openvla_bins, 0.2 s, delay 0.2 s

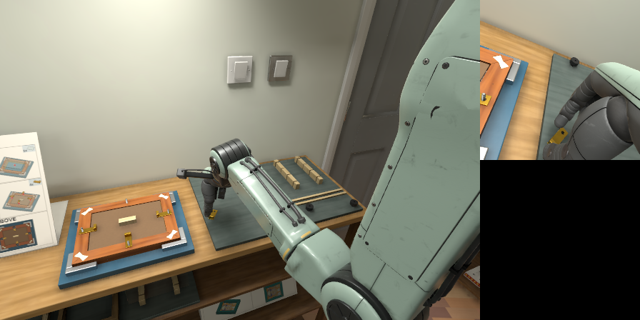R -94 132 768, -18 86 47, -10 -49 86, 13, tips 19 33 149, 20 79 151, 8 52 89, -13 48 80. Base. Camera 588, 5 -85 -52

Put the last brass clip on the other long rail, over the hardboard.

126 129 127 126 160 156 29 128 128 128 128 128 128 128 128 128 128 128 128 128 128 128
